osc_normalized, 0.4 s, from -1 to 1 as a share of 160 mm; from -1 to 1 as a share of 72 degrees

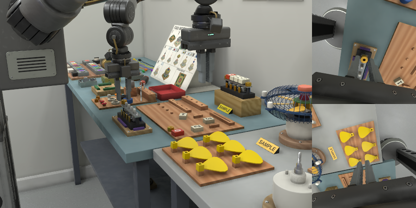R 450 -350 1073, 0 0 -100, -100 -7 0, 8. L 328 57 937, 0 0 -100, 100 10 0, 24. Base. Camera 69 -1175 1274, 28 92 -28, 95 -30 -3

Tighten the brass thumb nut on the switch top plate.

[0.000, 0.000, 0.000, 0.000, 0.000, 0.000, 0.84, 0.000, 0.000, -0.049, 0.000, -0.001, 0.152, 0.57, 0.000, 0.000, 0.000]
